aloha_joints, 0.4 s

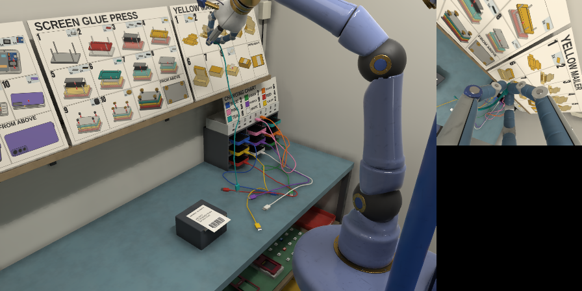R joints 31 4 47 64 -23 68 84, 576 32 571, 75 -14 -65, 17 -90 39, 5, tips 0 -14 146, 5 3 142, -10 6 146. Torso joints 459. Base. Camera -130 816 759, 59 -67 -45, -75 -66 0
[0.542, 0.069, 0.816, 1.115, -0.404, 1.186, 1.459, 0.04, 0.000, -0.014, 0.146, 0.005, 0.003, 0.142, -0.010, 0.006, 0.146, 0.459, 0.000, 0.000, 0.000]

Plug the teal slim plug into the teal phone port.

[0.489, 0.115, 0.828, 1.015, -0.477, 1.258, 1.483, 0.00, -0.001, -0.003, 0.140, 0.005, 0.002, 0.142, -0.001, -0.007, 0.138, 0.459, 0.000, 0.000, 0.000]
